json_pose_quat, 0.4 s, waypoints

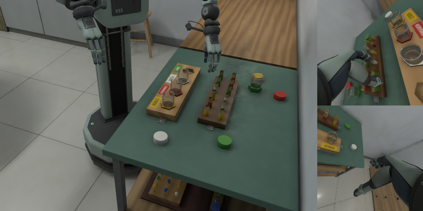R 493 -264 231, 0 0 -100, 100 0 0, 81, tips 13 -10 103, 18 89 104, 3 90 105, -11 90 102. L 551 165 113, -1 -1 -100, -95 32 1, 61, tips 13 -2 104, 20 -76 105, 5 -76 105, -9 -34 55. Base. Camera 1320 -500 667, -69 39 -61, 48 88 3
{"right": {"position": [0.493, -0.264, 0.231], "rotation": [0.001, -0.707, -0.707, 0.001], "gripper": 0.081, "thumb": [0.013, -0.010, 0.103], "index": [0.018, 0.089, 0.104], "middle": [0.003, 0.090, 0.105], "ring": [-0.011, 0.090, 0.102]}, "left": {"position": [0.551, 0.165, 0.113], "rotation": [0.007, 0.585, -0.811, 0.002], "gripper": 0.061, "thumb": [0.013, -0.002, 0.104], "index": [0.020, -0.076, 0.105], "middle": [0.005, -0.076, 0.105], "ring": [-0.009, -0.034, 0.055]}, "base": [0.000, 0.000, 0.000]}

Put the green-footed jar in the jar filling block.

{"right": {"position": [0.492, -0.264, 0.231]}, "left": {"position": [0.612, 0.270, 0.112], "rotation": [0.005, 0.639, -0.769, -0.002], "gripper": 0.062, "thumb": [0.013, -0.003, 0.104], "middle": [0.005, -0.075, 0.105]}}
